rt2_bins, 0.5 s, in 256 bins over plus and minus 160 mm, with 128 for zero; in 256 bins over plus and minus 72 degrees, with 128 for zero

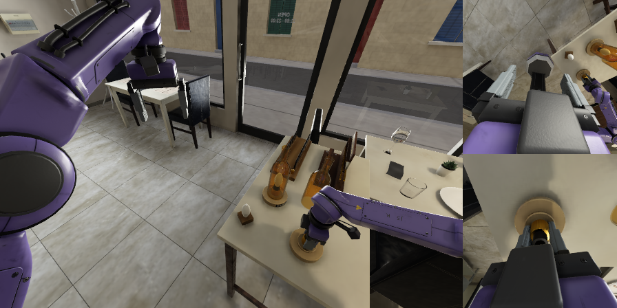R 374 -323 51, 0 0 -100, 87 -49 0, 36. L 578 90 456, 0 0 -100, 0 -100 0, 94. Base. Camera 135 -14 657, 77 -12 -62, -16 -99 0

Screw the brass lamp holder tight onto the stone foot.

0 128 128 142 128 128 139 11 128 128 128 128 128 128 0 128 128 128
